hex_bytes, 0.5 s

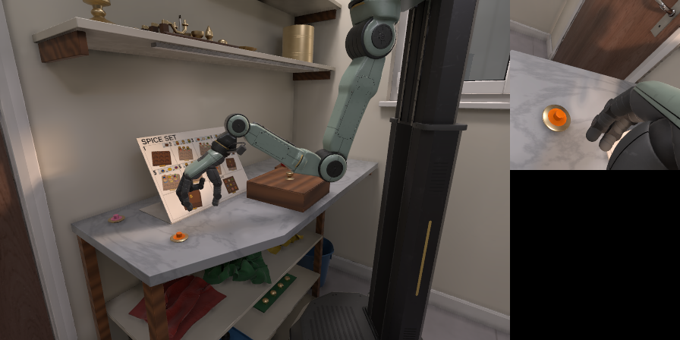R -165 322 786, 1 100 1, -96 2 -29, 59, tips 19 17 149, 31 95 150, 8 95 150, -14 48 80. Base. Camera 402, 0 27 96, 100 0 0

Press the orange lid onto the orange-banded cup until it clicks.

AAEB7F8F78137F48C57D7800800800800800800800800800800800800800800800
